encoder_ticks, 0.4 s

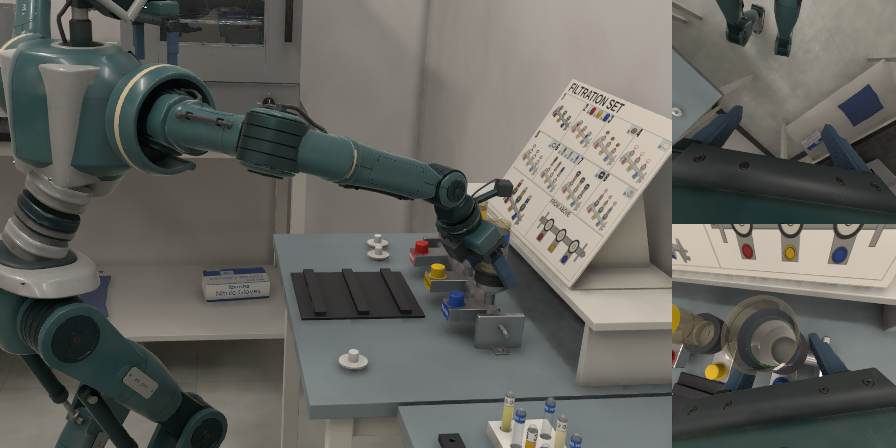R joints 59 105 -77 92 -85 35 3, 396 -652 870, 59 -16 -79, -26 -96 0, 68. L joints 145 49 -104 116 -46 100 -113, 308 185 1120, 0 0 -100, 0 100 0, 110. Torso joints 313. Base. Camera -724 -1324 1391, 69 64 -33, 69 -72 5
2719,3244,1167,3097,1084,2442,2087,68,3693,2603,865,3374,1523,3182,763,110,313,0,0,2048

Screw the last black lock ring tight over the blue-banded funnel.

2716,3245,1169,3100,1075,2441,2101,53,3693,2603,865,3373,1523,3182,763,110,313,0,0,2048
